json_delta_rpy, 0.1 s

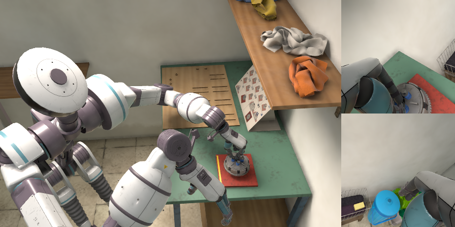R 687 100 458, 0 1 -100, 100 0 0, 119, tips 21 -14 152, 30 130 154, 6 130 155. L 526 554 128, 0 0 -100, -88 -47 0, 0, tips 21 -44 153, 25 -71 155, 9 -55 87. Base. Camera 959 -335 1351, -50 52 -69, 75 66 -4

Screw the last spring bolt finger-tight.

{}
